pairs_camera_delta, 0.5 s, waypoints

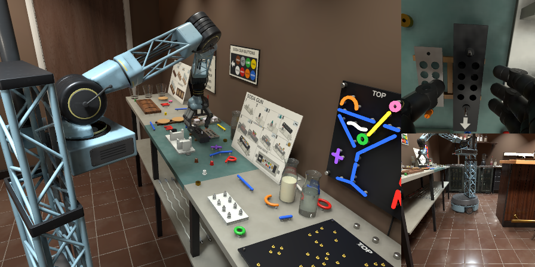R -12 -47 1648, 0 93 37, -93 14 -33, 72, tips 0 -49 176, 30 47 178, 0 46 178, -30 46 178. Base. Camera 1554, 0 -93 -37

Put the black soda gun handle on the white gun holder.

position x=+0 y=+35 z=+13 grip=-1 thumb thumb_x=+0 thumb_y=+0 thumb_z=+0 index index_x=+0 index_y=+0 index_z=+0 middle middle_x=+0 middle_y=+0 middle_z=+0 ring ring_x=+0 ring_y=+0 ring_z=+0
